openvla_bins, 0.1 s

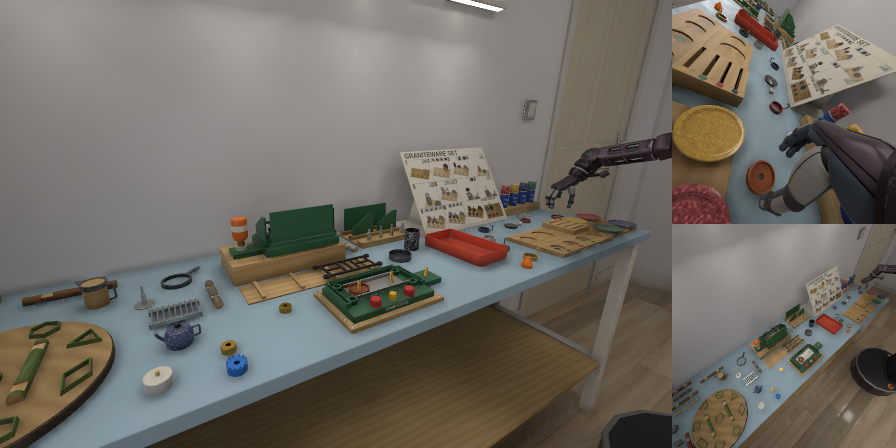R 864 -72 1251, 1 96 29, -100 0 2, 54, tips 12 6 105, 20 73 105, 6 73 105, -9 34 55, -18 33 50. Base. Camera 355, -1 -96 -29

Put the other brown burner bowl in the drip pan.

128 134 130 128 128 128 173 128 128 128 128 128 128 128 128 128 128 128 128 128 128 128 128 128 128
